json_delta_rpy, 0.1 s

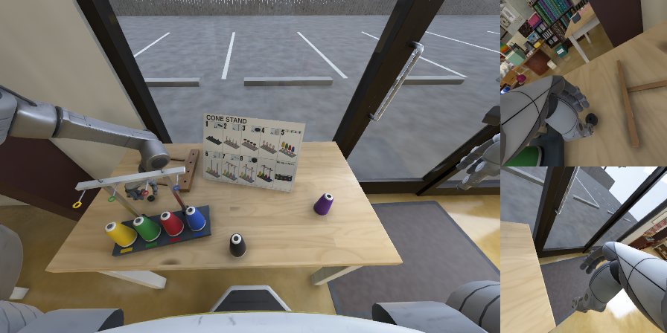R 364 -499 341, -1 0 -100, 64 -77 0, 60, tips 12 12 134, 26 89 136, 7 89 135, -11 43 71. L 519 418 45, 0 1 -100, 31 -95 -1, 34, tips 14 -26 134, 26 -75 136, 7 -76 135, -11 -44 72. Base. Camera 133 -2 637, 67 -1 -74, -2 -100 0

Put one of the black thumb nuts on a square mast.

{"left": {"position": {"x": -0.4, "y": -0.4, "z": -6.3}, "grip": 0.33}}
